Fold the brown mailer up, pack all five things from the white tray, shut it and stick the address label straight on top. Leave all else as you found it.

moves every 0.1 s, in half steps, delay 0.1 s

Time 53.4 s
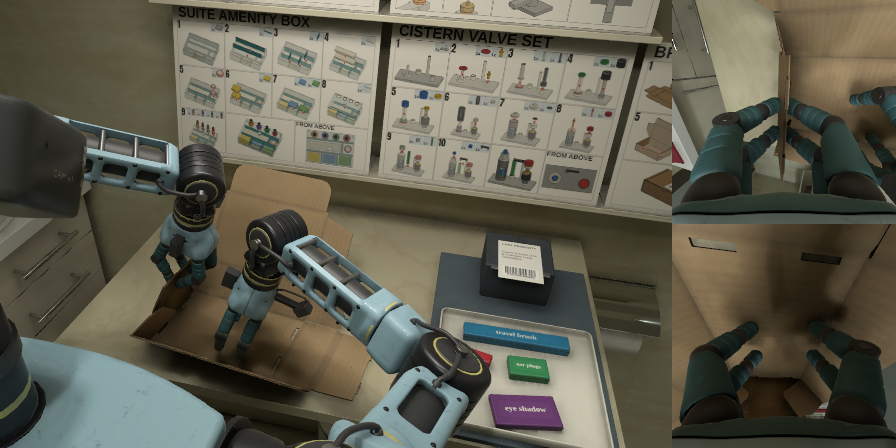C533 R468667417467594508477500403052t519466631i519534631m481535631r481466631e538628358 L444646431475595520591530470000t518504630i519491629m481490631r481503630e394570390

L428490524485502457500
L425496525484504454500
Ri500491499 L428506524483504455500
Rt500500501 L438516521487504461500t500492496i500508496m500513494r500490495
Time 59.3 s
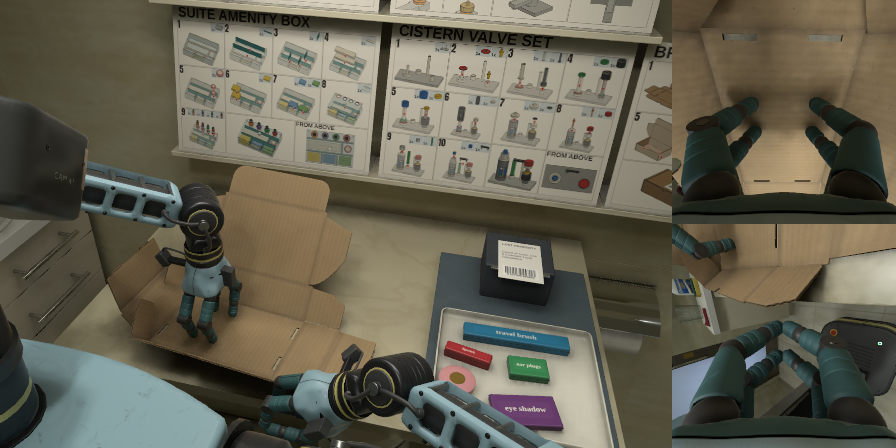C533 R488665376432567531565574484000t519492631i519505631m481505631r481492631e572617301 L456669427500600500534500594051t519534631i519466631m481466631r481534631e393583396

Rt500503499 Lm500500501
R499500502
Rt500502498m500496497 Li500499501
Ri500496497 Lt500502500m500500501
R509496514r500504498
R529492536 Lr500502500
R539486558i500496498 Li500498501
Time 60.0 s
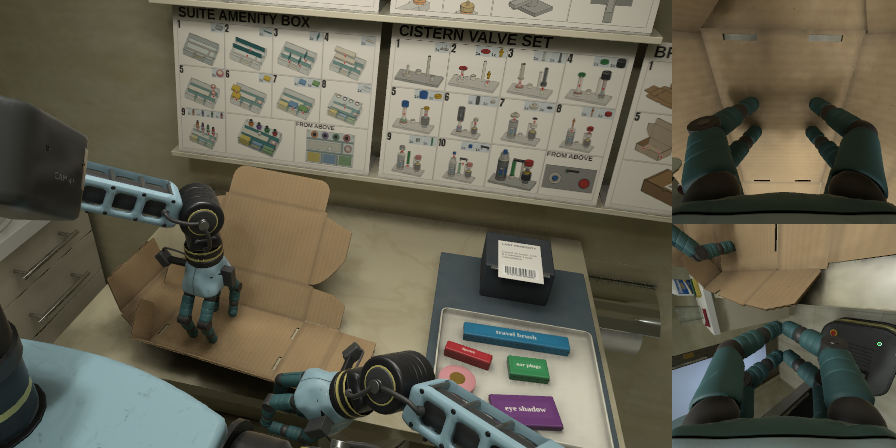C533 R489665377432567531565574483000t519492630i519505630m481505631r481492631e572617301 L456669427500600500534500594051t519534631i519466631m481466631r481534631e393583396

R536482573
R516480581
R490480585
R468482581m500496498e474546580
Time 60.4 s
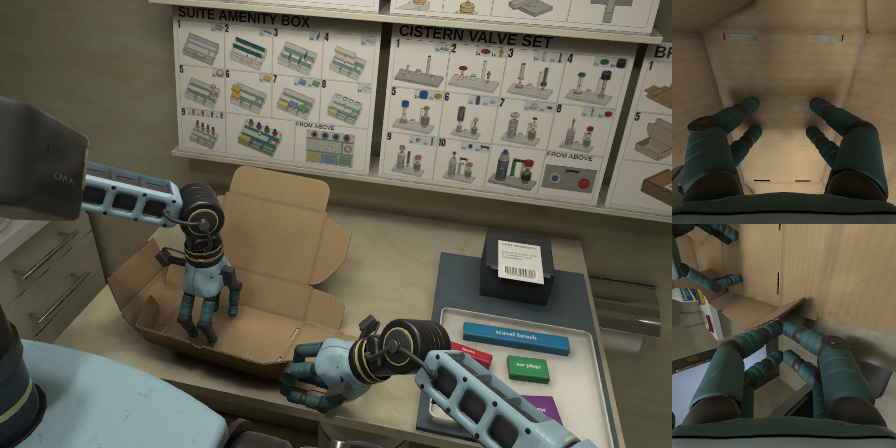C533 R494662390432566530565574484000t519492630i519505630m481505631r481492631e571621307 L456669427500600500534500594051t519534631i519467631m481466631r481534631e393584396

R450486575e470538585 Lt500502501
R441496564 Li500497501
R438512549
R445518532t500507497i500489494m500488494r500510495 Lr500501501
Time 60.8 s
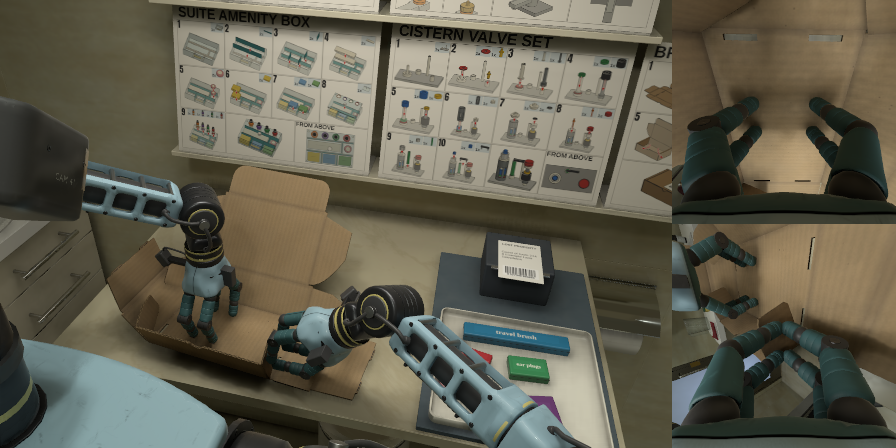C533 R486660402432567530565574483000t519492630i519505630m481506631r481494630e566629321 L456669427500600500534500594051t519534631i519466631m481466631r481535631e393584396

R463516517t500518490i500473482m500471481r500525483
Rt500527482i500461467m500460466r500538469
R494504501t500528481i500461465m500460464r500539467
R511496491
